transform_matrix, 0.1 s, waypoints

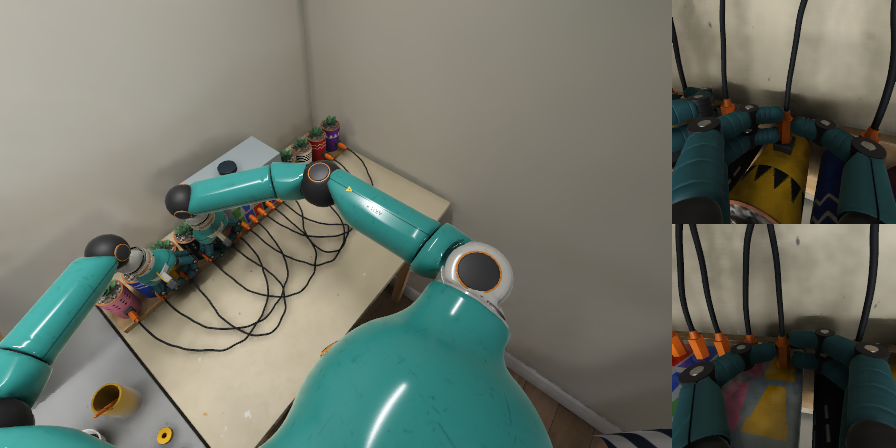R 614 6 45, 8 -18 -98, -17 97 -19, 13, tips 0 -16 129, 12 13 130, -12 14 130. L 593 136 48, 7 -33 -94, -14 93 -34, 8, tips 0 15 130, 12 -8 131, -12 -11 131. Base. Camera 48 84 786, 46 -38 -81, -65 -76 -2
right matrix: -0.982 -0.171 0.082 0.614 -0.183 0.966 -0.181 0.006 -0.048 -0.193 -0.980 0.045; gripper: 0.013; thumb: 0.000 -0.016 0.129; index: 0.012 0.013 0.130; middle: -0.012 0.014 0.130
left matrix: -0.987 -0.144 0.066 0.593 -0.158 0.930 -0.331 0.136 -0.013 -0.337 -0.941 0.048; gripper: 0.008; thumb: 0.000 0.015 0.130; index: 0.012 -0.008 0.131; middle: -0.012 -0.011 0.131
base: 0.000 0.000 0.000

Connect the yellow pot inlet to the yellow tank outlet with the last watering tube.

right matrix: -0.984 -0.161 0.081 0.613 -0.174 0.968 -0.181 0.006 -0.049 -0.192 -0.980 0.046; gripper: 0.028; thumb: 0.000 -0.023 0.130; index: 0.012 0.021 0.131; middle: -0.012 0.022 0.130
left matrix: -0.987 -0.145 0.063 0.591 -0.158 0.930 -0.332 0.135 -0.011 -0.337 -0.941 0.048; gripper: 0.021; thumb: 0.000 0.023 0.130; index: 0.012 -0.018 0.131; middle: -0.012 -0.020 0.131
base: -0.001 0.000 0.000
